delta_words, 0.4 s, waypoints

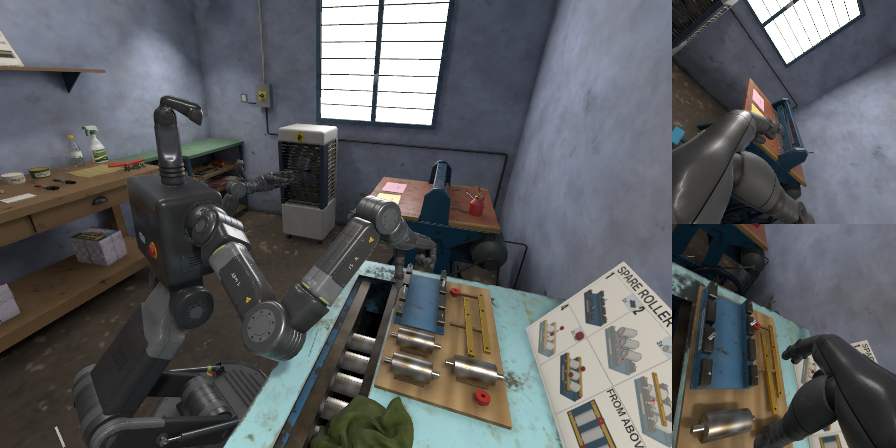R 203 429 655, 21 97 -7, 76 -12 64, 96, tips 15 -10 124, 23 100 125, 6 104 125, -10 40 66, -21 39 60. L -199 391 1326, 99 -10 -8, -8 -4 -100, 96, tips 15 12 123, 21 -106 124, 4 -106 125, -13 -107 122, -28 -104 102. Base. Camera 651, 1 42 91, 100 -3 0

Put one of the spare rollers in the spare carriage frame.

R right 8 down 54 near 14 tipnear 7 ccw 13 tipright 5 close 33t500516501i501485500m500480500r500500500l500500500 L right 0 B500500500
